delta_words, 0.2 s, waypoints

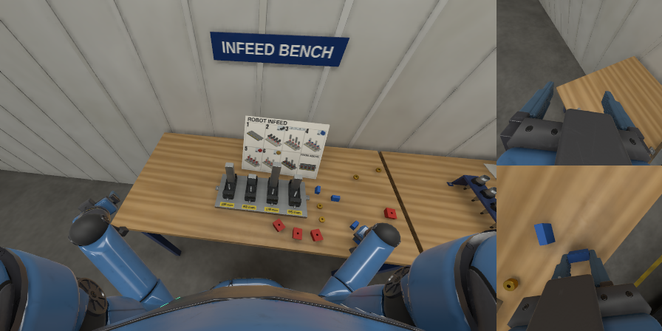R 483 816 209, 19 97 15, 61 0 -79, 38. L -517 586 274, -56 60 57, 68 -5 73, 94. Base. Camera 851, 0 80 61, 100 0 0

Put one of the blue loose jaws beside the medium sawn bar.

R left 3 up 21 away 3 tipaway 0 close 10 L left 1 B500500500
